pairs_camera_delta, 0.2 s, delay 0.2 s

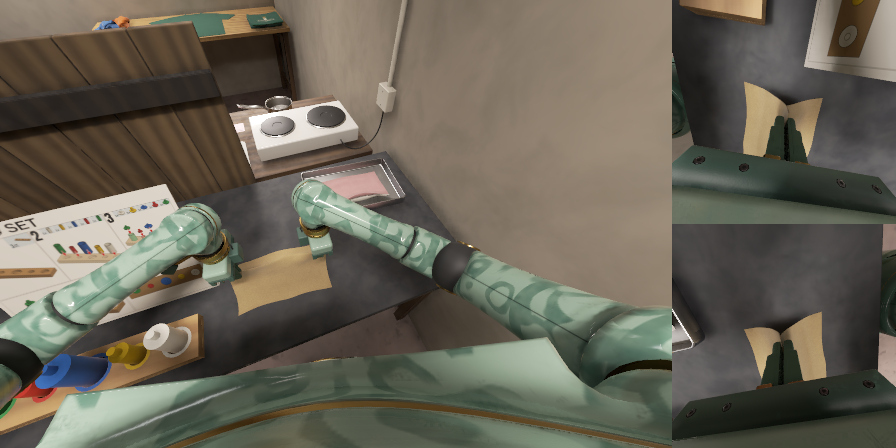R -46 75 604, -2 57 82, 27 79 -54, 3. L -254 125 570, 1 57 82, -26 -80 55, 3. Base. Head -6 55. Camera 627, 0 -57 -82

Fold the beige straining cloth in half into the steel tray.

R: position x=+4 y=-32 z=-39 rotation rx=+1.9 ry=-0.3 rz=+0.2 grip=+3 | L: position x=+3 y=-32 z=-39 rotation rx=+1.6 ry=-0.5 rz=+0.4 grip=+3 | base forward=+0 left=+0 turn_left=+0.0
